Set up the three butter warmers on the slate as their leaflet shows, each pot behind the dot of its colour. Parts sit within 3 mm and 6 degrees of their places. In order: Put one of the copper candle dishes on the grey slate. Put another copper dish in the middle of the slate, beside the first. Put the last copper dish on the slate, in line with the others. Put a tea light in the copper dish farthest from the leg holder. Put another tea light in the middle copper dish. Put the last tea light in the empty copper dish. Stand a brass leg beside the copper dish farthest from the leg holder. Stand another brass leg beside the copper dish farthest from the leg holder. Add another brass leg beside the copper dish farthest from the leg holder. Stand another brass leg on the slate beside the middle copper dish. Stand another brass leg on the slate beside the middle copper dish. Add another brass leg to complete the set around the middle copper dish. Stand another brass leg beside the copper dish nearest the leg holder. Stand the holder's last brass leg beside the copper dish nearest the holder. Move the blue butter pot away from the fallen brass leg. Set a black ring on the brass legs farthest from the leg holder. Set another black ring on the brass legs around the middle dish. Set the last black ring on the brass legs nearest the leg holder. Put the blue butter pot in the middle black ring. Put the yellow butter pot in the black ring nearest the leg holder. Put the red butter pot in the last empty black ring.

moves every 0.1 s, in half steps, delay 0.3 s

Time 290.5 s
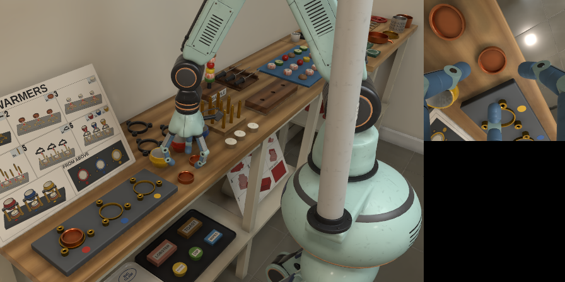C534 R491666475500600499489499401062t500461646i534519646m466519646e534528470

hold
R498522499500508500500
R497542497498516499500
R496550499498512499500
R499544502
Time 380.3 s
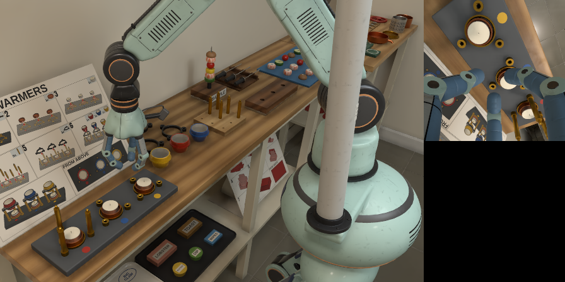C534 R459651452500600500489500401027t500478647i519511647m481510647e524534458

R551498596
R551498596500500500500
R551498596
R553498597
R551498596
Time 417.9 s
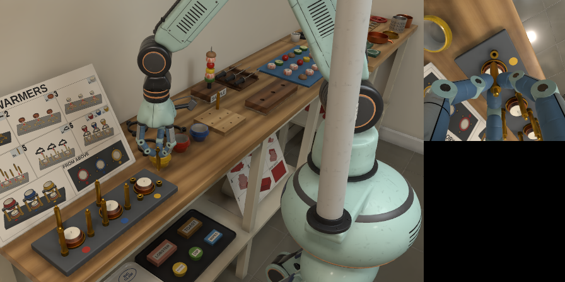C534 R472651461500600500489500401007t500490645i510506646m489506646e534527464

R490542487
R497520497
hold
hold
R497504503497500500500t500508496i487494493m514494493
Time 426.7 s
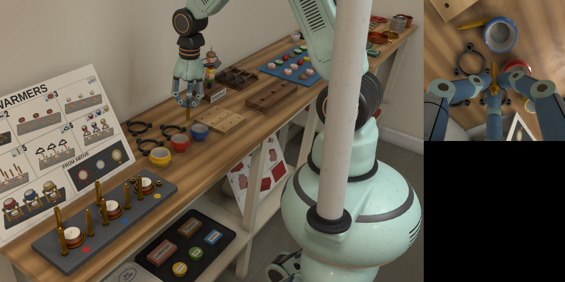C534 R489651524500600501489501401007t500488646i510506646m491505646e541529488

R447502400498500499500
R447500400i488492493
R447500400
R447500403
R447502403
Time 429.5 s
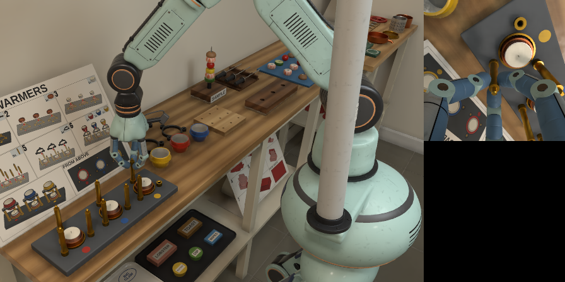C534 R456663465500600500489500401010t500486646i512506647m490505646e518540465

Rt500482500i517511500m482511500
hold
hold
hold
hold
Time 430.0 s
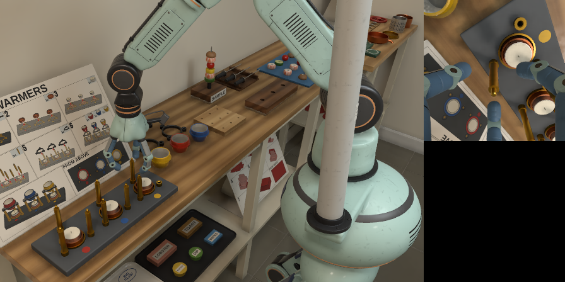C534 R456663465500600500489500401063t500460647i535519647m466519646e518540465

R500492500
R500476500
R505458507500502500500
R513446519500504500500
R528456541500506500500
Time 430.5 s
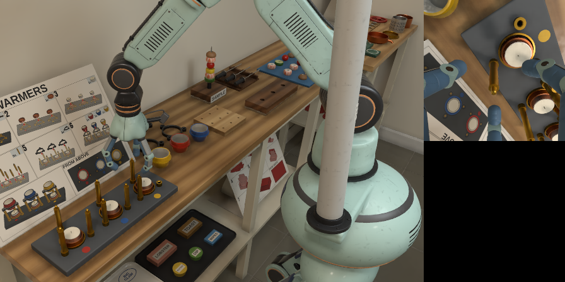C534 R456662465500600500489500401071t500456647i538522647m463522646e518539465

R545482568500508500500
R557502588500510500500
R561510593500510500500
R562512592501510498500
R562512589501510498500
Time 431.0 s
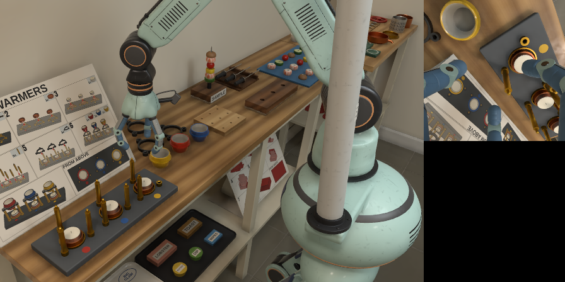C534 R464653476499600500484500401071t500456647i538522647m463522646e527532468

R560512590501510498500
R562512592503510500500
R560512590503510500500
R562512592501510498500
R560516590500510500500
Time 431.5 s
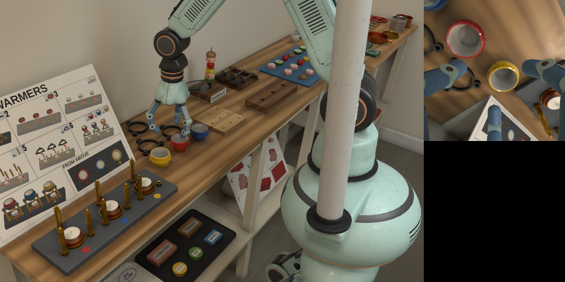C534 R481656501500600500474499403071t500456647i538522647m463522646e535529478

R556524584500510500500
R544536564503508500500
R524548537503506500500
R508542512
R502522504
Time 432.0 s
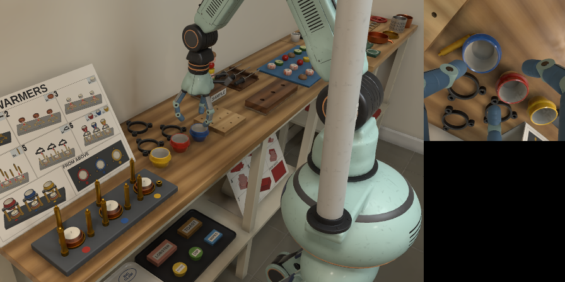C534 R498661524499600499466499406071t500456647i538522647m463522646e540530489

hold
hold
hold
R498502499500514500500
R498506499500526500500
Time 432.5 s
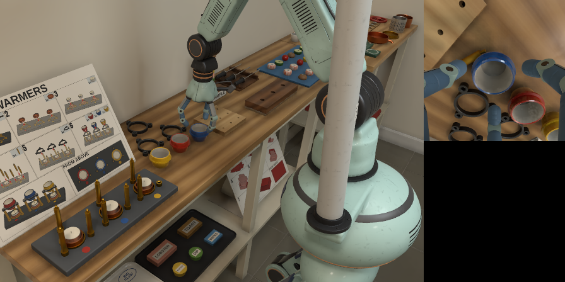C534 R500668527499600500464500407071t500456647i538522647m463522646e537534494

R497508500501530498500
R499506502500532497500
R499506502498532499500
R500508500500528500500
R501516498500518500500
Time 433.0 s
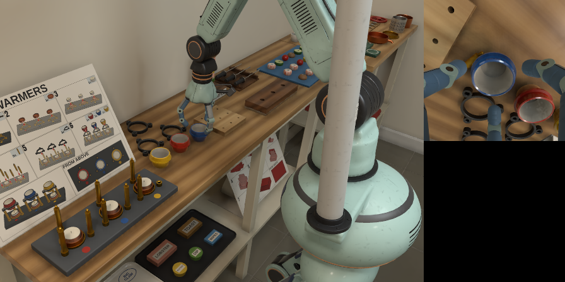C534 R500669527500600501448501415071t500456647i538522647m463522646e536535495

R501520498
R500514500
hold
hold
R500500500t500506500i495497500m505497500
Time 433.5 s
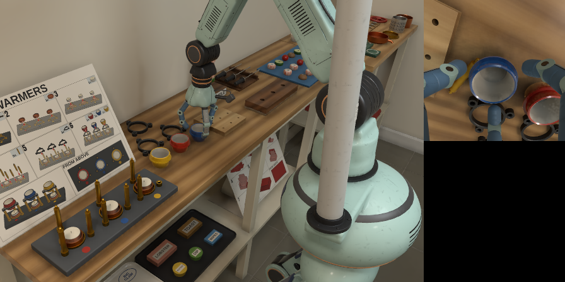C534 R500673527500600500434500425071t500456647i538522647m463522646e534537496

Rt500501500i498499500m501499500
Rt500506499i492496499m507496499
Rt500505500i495498500m504498500
Ri496498500
Rt500504500i497498500m503498501
Rt500501500i499499500m500500501
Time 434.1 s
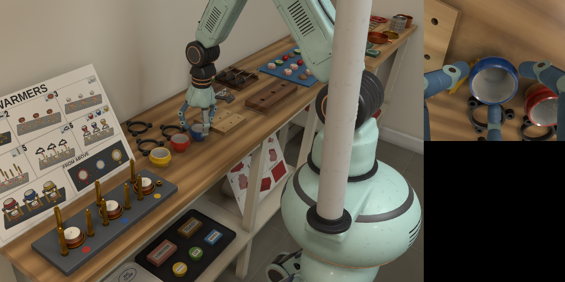C534 R500673527500600500434500425060t500461646i533519646m467519646e534537497

Rt500506498i492495498m507496498
Rt500511497i486492495m513492495
Rt500514496i483490494m517490494
R500496500i485491494
R500476497
R500454490
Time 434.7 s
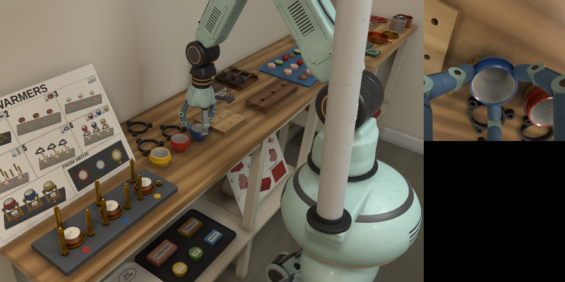C534 R500673527500600500434500425050t500467646i528516646m471517646e534537497

R501440467m515491495
R502438440i486492495
R503456417500500500500
R502480406
R501498403t500511497m514492495
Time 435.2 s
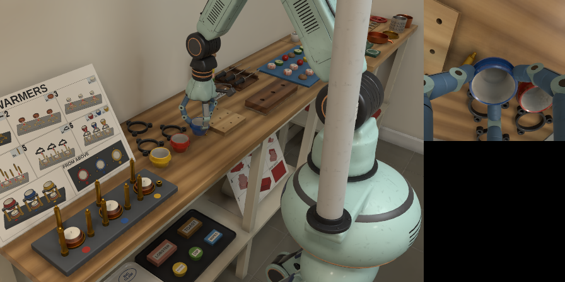C534 R500665524500600500434500425049t500467646i527516646m471516646e539532491

R501512410
R501534429
R501552454
R501554477i487492496m513492496
R499542492
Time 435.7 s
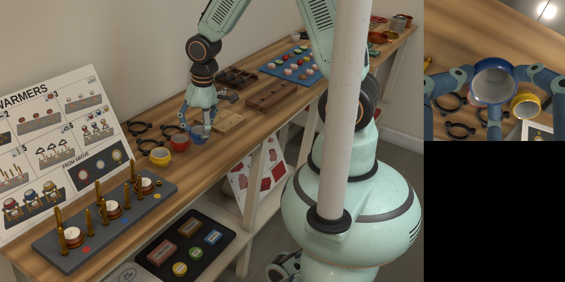C534 R500660500500600501434501425049t500467646i527516646m471517646e543525479

R501528498
R501520498t500510497i488492496
R500512500i488493496m512493496
R500504500t500509497i489493496m511493496
hold
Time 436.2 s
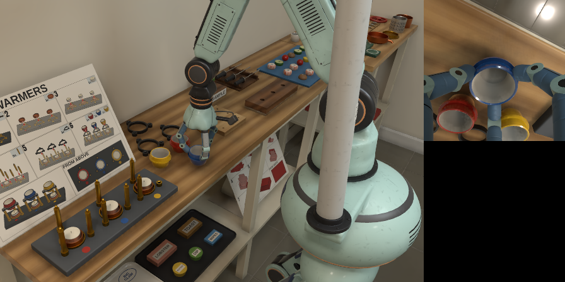C534 R500672494500600500434500425049t500467646i527516646m471517646e534531480

hold
Rt500507498i492495497m508495497
Rt500502499i497498499m503498499
Rt500499500i501501500m499501500
Rt500497500i503502500m497502500
Rt500495500i504502500m496502500
Rt500492500i508504500m494504500
Rt500495500i506503500m495503500
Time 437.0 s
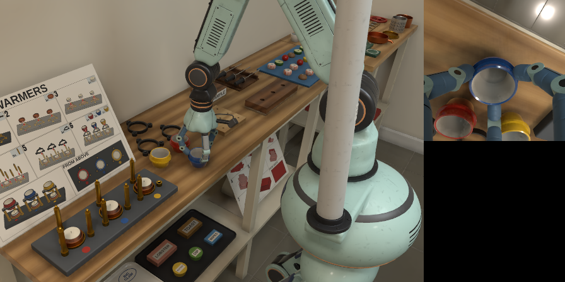C534 R500673493500600500434500425052t500466646i528516646m470517646e533531481

hold
R500498500
R500484500
R500470500
R500462500
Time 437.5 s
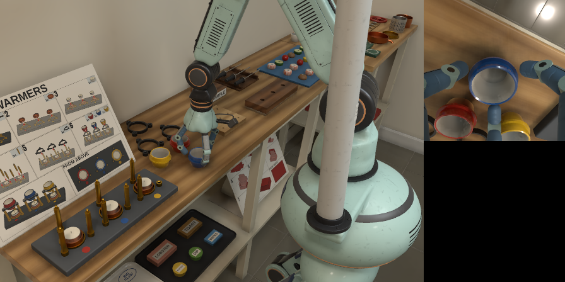C534 R500673493500600500434500425067t500459646i536520646m464521646e533531481

R500460500
R500462500
R500466500
R500478500
R500494500500500500500
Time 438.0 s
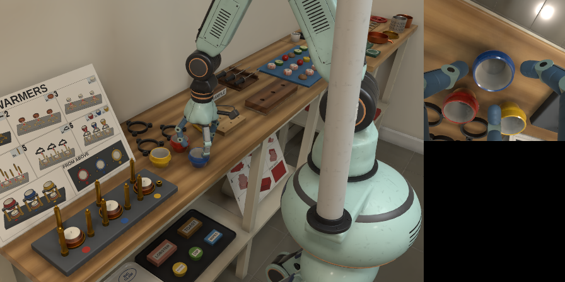C534 R500665493500600500434500425067t500459646i536521646m463521646e539527478

hold
hold
Rt500500501m500500501
Rt500507503i496499502m504498502
Rt500529504i491497506m508495506
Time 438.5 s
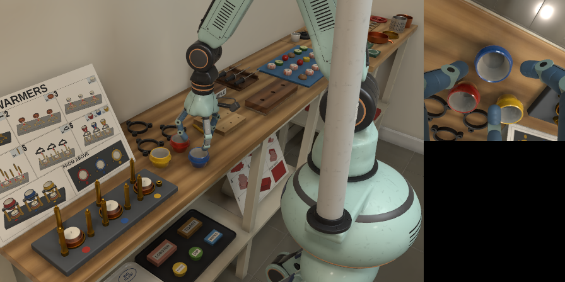C534 R500661493500600500434500425067t500459646i536521646m463521646e542525476

Rt500550497i482493509m516490508
Rt500562483i481493506m519488506
Ri484494502m515491503
Rt500522487i490496500m509495500
Rt500508493i497499500m502498500
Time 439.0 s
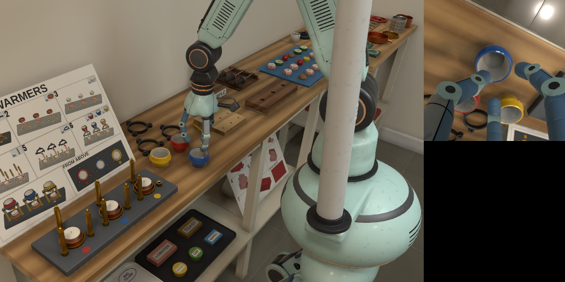C534 R500661493500600500434500425029t500497649i526518655m472516654e542525477

Rt500500499i498498497m503498497
Rt500488508i496495485m506497486
Rt500480511i499495467m505498467
Rt500474512i503498459m496503459
Rt500483507i507503471m492505469
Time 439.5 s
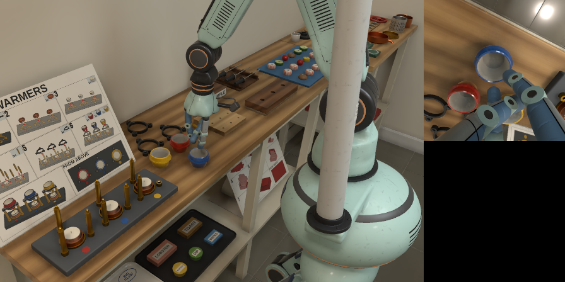C534 R500661493500600500434500425026t500530633i512512653m486507654e542525477

Rt500486507i503504482
Rt500492504i504503497m497503497
Rt500495502i502501497m499501498
R499500502500502500500
R496500517500510500500m500500498
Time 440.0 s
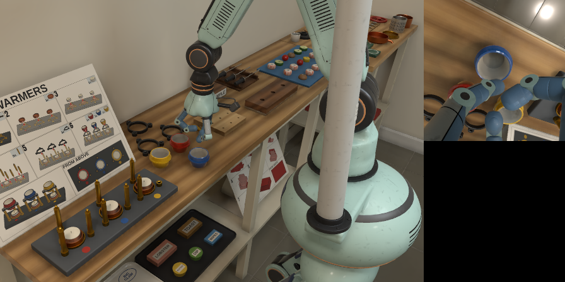C534 R500661493500600500434500425011t500505645i515509610m485509610e542525477

R495500535500522500500
R493500543500530500500
R493500543500534500500
R492500542500536500500
R493500543500536500500
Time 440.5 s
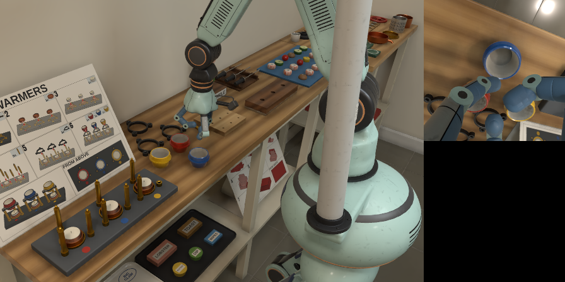C534 R499661498500600500426500433009t500500647i516509608m484509608e542525478

R493498543500536500500
R493500543501534498500
R493500543503534500500
R493500543502536501500
R493500543500536500500
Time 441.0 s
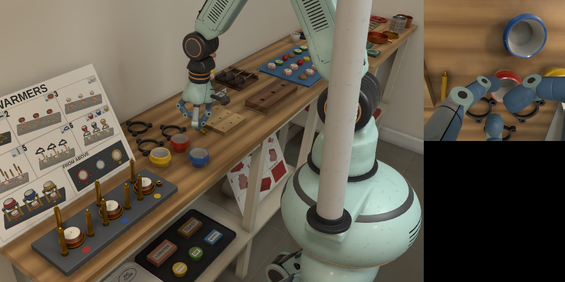C534 R498661510500600500408499461009t500500647i516509608m484509608e541527483

R493500543500536500500
R493500543500536500500
R493500543500534500500
R493500543501534498500
R492500542501536498500
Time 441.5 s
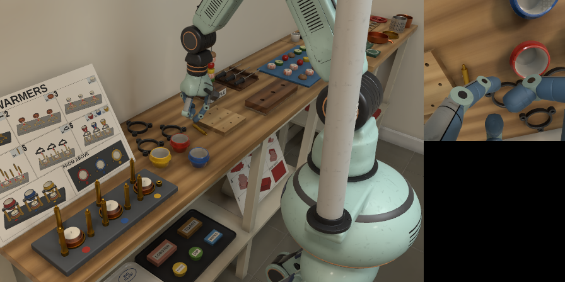C534 R496661522500600500400500494009t500500647i516509608m484509608e539530489

R492500542500536500500
R493500543502536501500
R493500543502534501500
R493500543500534500500
R493502543500536500500
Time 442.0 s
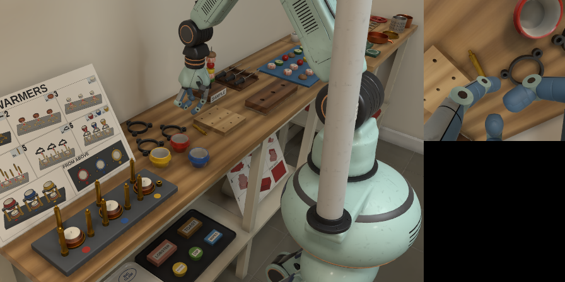C534 R494661534500600500404500528009t500500647i516509608m484509608e537534494

R492508542500536500500
R494516536500534500500
R496526530501534498500
R498534519503530500500
R499536507502522501500
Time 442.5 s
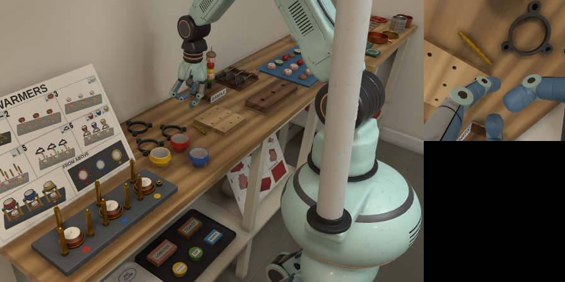C534 R492662546500600499418500558009t500500647i516509608m484509608e536538500

R499524502500512500500
hold
R500500500
hold
R500502500
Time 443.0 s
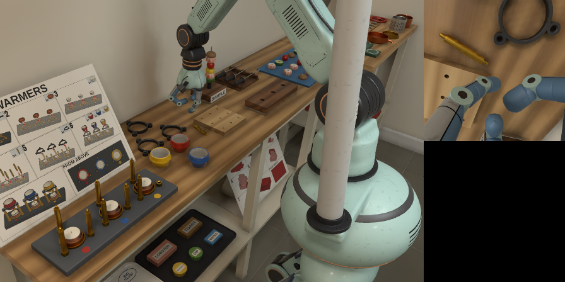C534 R492669549500600500432500573009t500500647i516509608m484509608e533544505

R500516500
R500528500
R499534502
R499532502
R500530500
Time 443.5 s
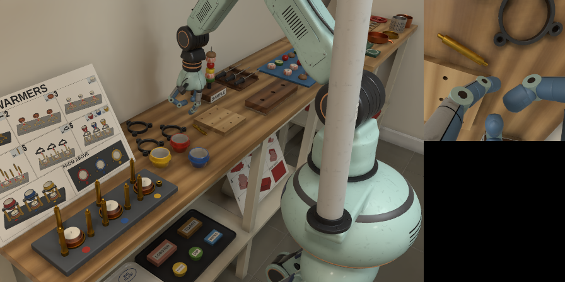C534 R492671549500600500432500573009t500500647i516509608m484509608e532545506

R501526498
R504520495
R505512494
R508504491
R509500489
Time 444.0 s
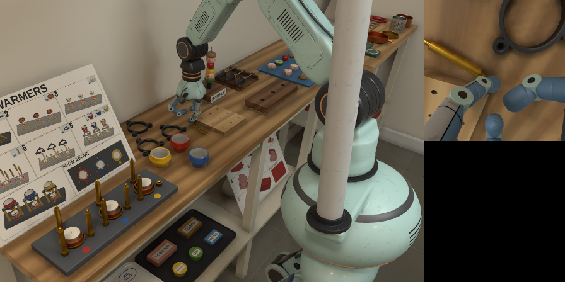C534 R492679549500600500432500573009t500500647i516509608m484509608e529550508

R509500489
R509500489
R508500491
R509500489
R509500489
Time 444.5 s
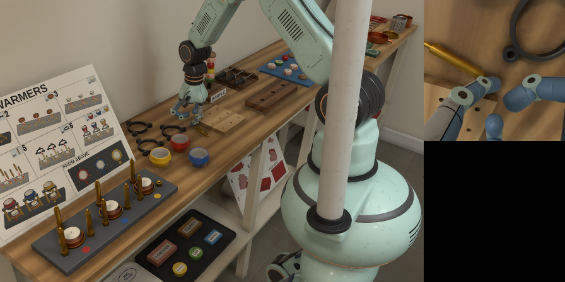C534 R494680547500600500432500573009t500500646i516509608m484509608e530549508

R509500489
R509500489
R508500491
R508500491
R509500489
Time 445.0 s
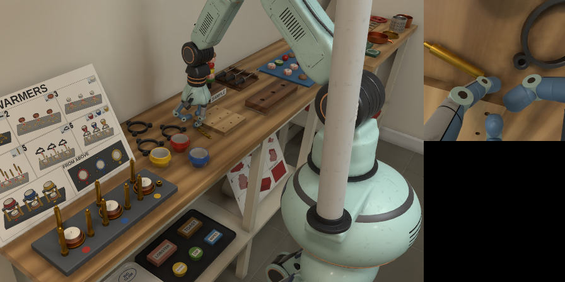C534 R496680544500600500432500573009t500500646i516509608m484509608e530547507

R509500489
R509500489
R509500489
R509500489
R509500489
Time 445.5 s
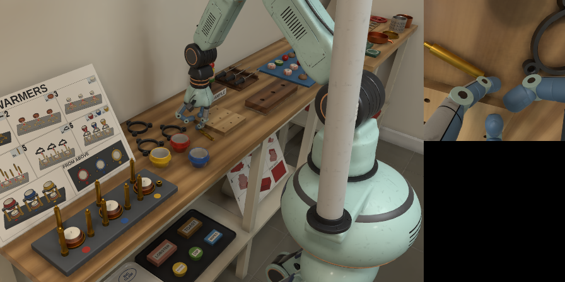C534 R499680541500600500432500573009t500500646i516509608m484509608e531546506

R509500489
R509500489
R509502489
R508500491
R508500491
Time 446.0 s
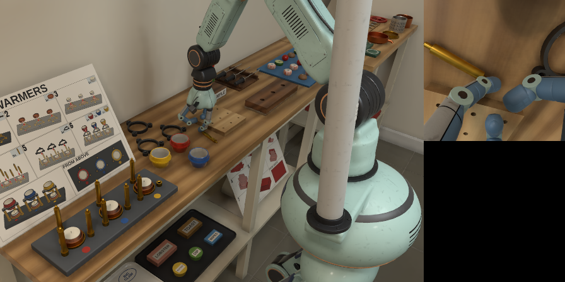C534 R501680538500600500432500573009t500500646i516509608m484509608e532544504

R509500489
R509500489
R509500489
R509500489
R506494492
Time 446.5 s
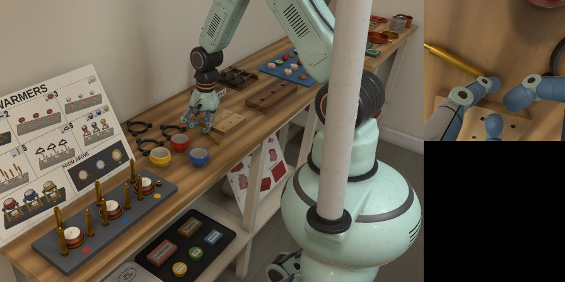C534 R503680535500600500432500573009t500501646i516509608m484509608e533543503

R504484495
R501472498
R499460502502500501500
R497458503
R497462503
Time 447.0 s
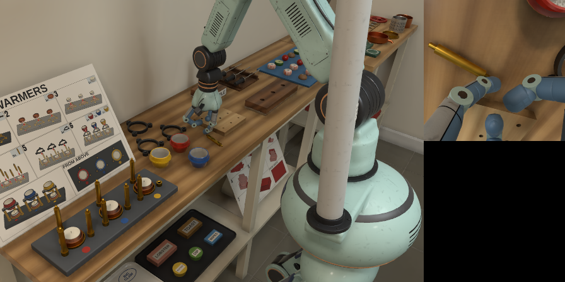C534 R505678533500600500432500573009t500500647i516509608m484509608e534541502

R497476503
hold
hold
R500500500
Rt500499500
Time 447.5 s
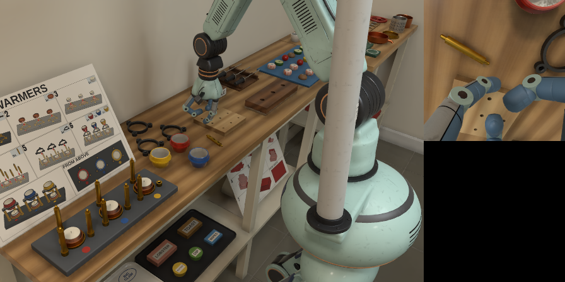C534 R504669533499600501432499573009t500500647i516509608m484509608e538535498

Rt500488504i503502511m497502511
Rt500463509i517510531m482510531
Rt500442505i540523537m460523537
Rt500438497i548528525m452528525
Ri534519508m467519508
Rt500476493i518511499m482511499
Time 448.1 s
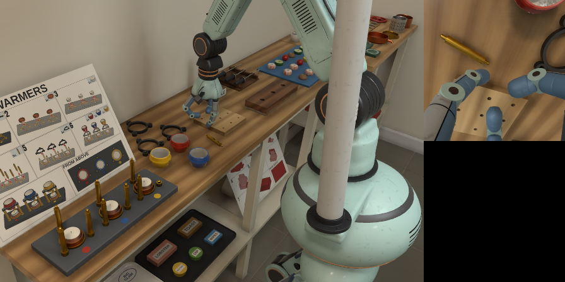C534 R504669533500600501432499573041t500475654i526515631m474515631e538535498

Rm493504498
hold
R503498497500502500500t500504499i495497499m504497499
R513488484500506500500t500514500i490494500m510494500
R525480469498512499500i491494500m510494500
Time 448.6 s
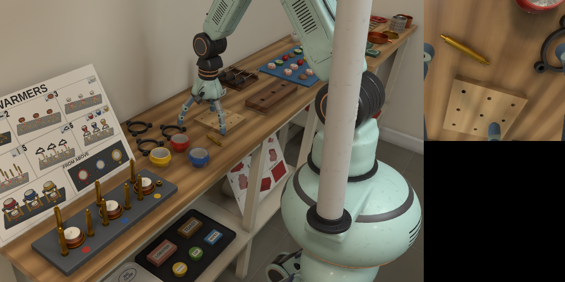C534 R504669533500600501432499573142t500419647i570541647m430541647e538535498

R544490446498518499500t500509500i491494500m510495500
R557508433500522500500t500505500i491495500m510495500
R547528445500518500500t500504500i491495500m510494500
R527538467498512499500t500505500i491495500m510494500
R511528486498506499500t500506500i491495500m510494500
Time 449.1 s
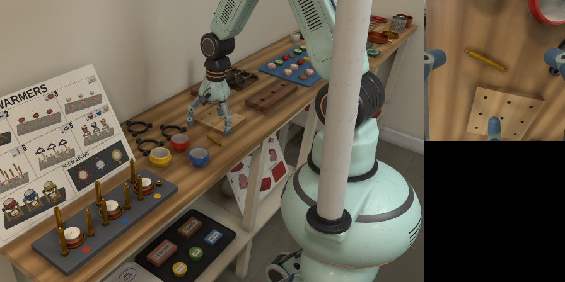C534 R511667524500600500440500580117t500434647i558533647m443533647e542531493

Rt500507500i491494500m510494500
Rt500508500i490494500m510494498
Rt500508499i490494496m510494493
Rt500508499i490494491m510494489
Rt500508500i489494487m511494489
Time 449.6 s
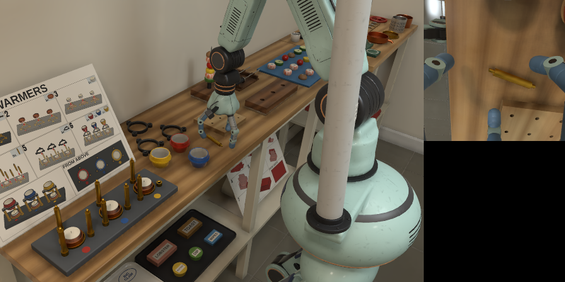C534 R516673518500600500447500585088t500443647i544525647m458524647e541531493

Rt500512494i490494489m510494492
Rt500512491i490495494m509495496
Rt500512488i491495498
Rt500512492i495497500m505497500
Rt500509495i496498500
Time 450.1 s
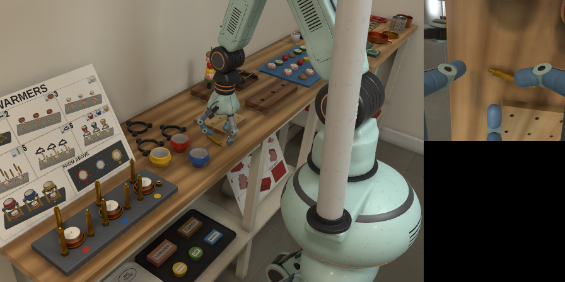C534 R516673518500600500447500585051t500459643i527515633m475514633e541531493

Rt500507498
Rt500506499
Rt500500499i497498499m503498499
R500508500t500503500i500499500m501500500
R499522502500502500500t500502499i496498498m504498498
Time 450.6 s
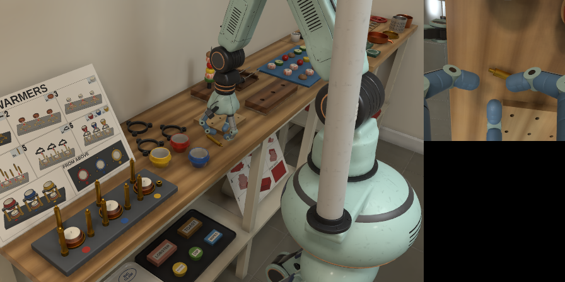C534 R516673518500600500447500584030t500474633i519511633m481511633e541531493

R499530502t500500501i501500500m499500500
R500530500t500501500m498501500
R500528500i502501501
R500526500
R500522500
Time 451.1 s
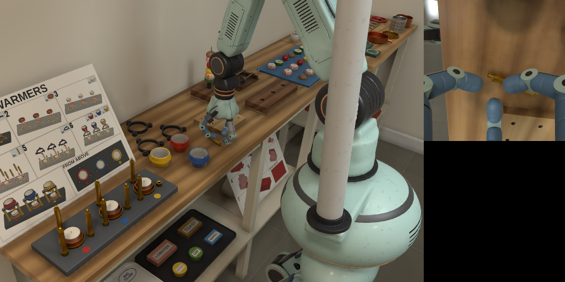C534 R516678518500600500447500585025t500477632i517510632m483510632e539534495

R500520500
R500516500
hold
hold
hold
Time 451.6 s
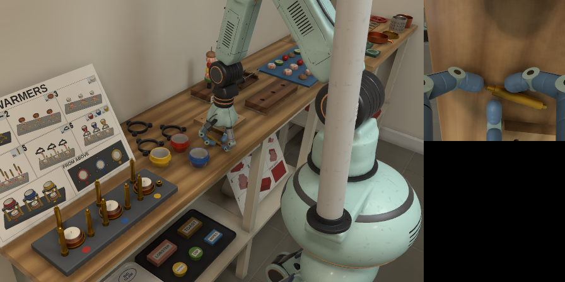C534 R516684518500600500447500585027t500478632i518510632m481511632e535538499

Rt500505500i496498500m504498500
hold
Rt500505500i496498500m504498500
Rt500504500i496498500m504498500
Ri496498500m504498500
Rt500504500i496498500m504498500
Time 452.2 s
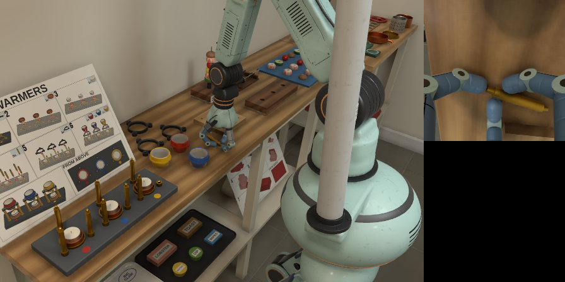C534 R516684518500600500447500585020t500483632i515509632m484509632e534539500

Rt500499500i498499500m500500501
Rt500501499i498499498m502498498
Rt500503497i495497496m505497496
hold
R500498500m506497497
R500492500t500503499
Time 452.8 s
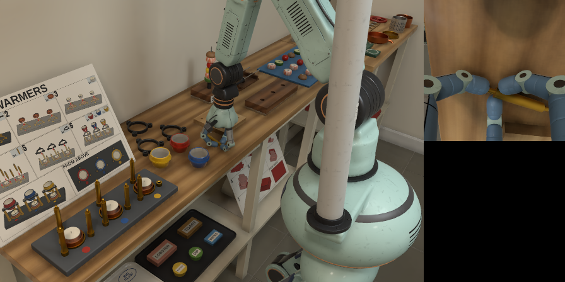C534 R516684518500600500447500585013t500485632i512507633m487508633e534539499

R500486500
R500482500
R500482500t500502499i495499498
R500480500
R500476500m505497496
